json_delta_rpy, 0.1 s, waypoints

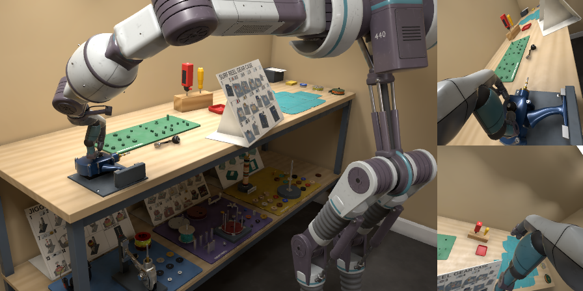R 597 68 567, 0 0 -100, 100 0 0, 119, tips 21 -14 152, 30 130 154, 6 130 155. L 313 799 70, 3 0 -100, -90 43 -2, 20, tips 24 -30 134, 25 -85 136, 8 -55 85. Base. Camera -923 989 584, 83 -42 -37, -44 -90 3

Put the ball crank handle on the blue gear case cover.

{"right": {"position": {"x": 0.1, "y": 0.0, "z": -0.2}, "rotation": {"roll": 0.0, "pitch": 0.1, "yaw": 0.1}, "thumb": {"thumb_x": -0.1, "thumb_y": 0.1, "thumb_z": 0.0}}, "left": {"position": {"x": -0.1, "y": 0.0, "z": 0.7}, "rotation": {"roll": -0.2, "pitch": -0.4, "yaw": 0.3}, "grip": 0.16, "thumb": {"thumb_x": 0.0, "thumb_y": -0.8, "thumb_z": 0.0}, "index": {"index_x": 0.0, "index_y": -0.7, "index_z": 0.0}, "middle": {"middle_x": 0.0, "middle_y": 0.6, "middle_z": 6.6}}, "base": {"forward": -0.4, "left": 0.3, "turn_left": 0.0}}
